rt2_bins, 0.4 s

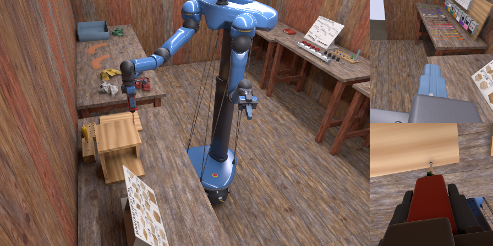R 718 -36 438, 0 1 -100, -39 -92 0, 46. L 396 554 500, 67 69 -26, 72 -70 0, 0. Base. Camera 1423 1154 1300, -55 -58 -60, -73 68 2

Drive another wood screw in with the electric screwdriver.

0 128 128 127 128 128 128 157 128 128 128 128 128 128 255 128 128 128
